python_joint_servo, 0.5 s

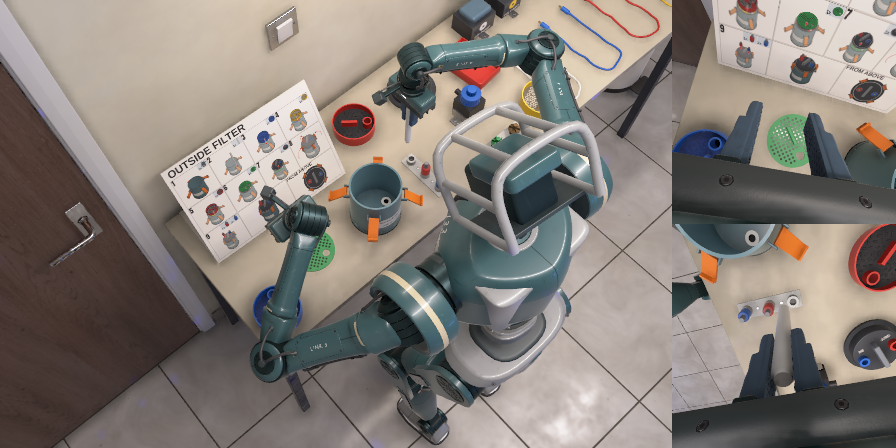R joints 88 39 -76 106 -88 103 -23, 437 -151 259, 0 0 -100, 100 -1 0, 15. L joints 37 48 -27 134 -137 106 51, 442 242 239, 57 2 -82, 3 -100 -1, 40. Torso joints 431. Base. Camera -219 553 1655, 36 -25 -90, -65 -76 -5
right.servo_j([1.535, 0.689, -1.329, 1.844, -1.535, 1.790, -0.407])
right.gripper.move(0.015)
left.servo_j([0.648, 0.835, -0.478, 2.344, -2.385, 1.843, 0.888])
left.gripper.move(0.040)
torso.move(0.431)
base.move(0.000, 0.000, 0.000)

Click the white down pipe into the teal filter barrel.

right.servo_j([1.617, 0.490, -1.382, 1.840, -1.469, 1.761, -0.198])
right.gripper.move(0.000)
left.servo_j([0.651, 0.837, -0.480, 2.344, -2.382, 1.841, 0.890])
